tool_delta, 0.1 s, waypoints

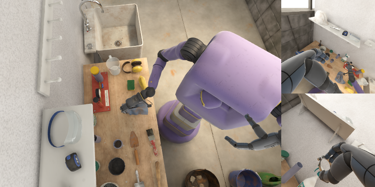R -105 1101 261, -64 72 -26, -61 -68 -40, 35, tips 17 14 105, 26 65 106, 7 65 106. L 349 613 73, -43 61 67, 55 -41 73, 83, tips 17 11 104, 26 -92 107, 7 -92 107. Camera 1463, 0 95 32, 100 0 0

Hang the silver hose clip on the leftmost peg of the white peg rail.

R469541482499499501485t500507499i500495499m500498500 L500500500500500500500
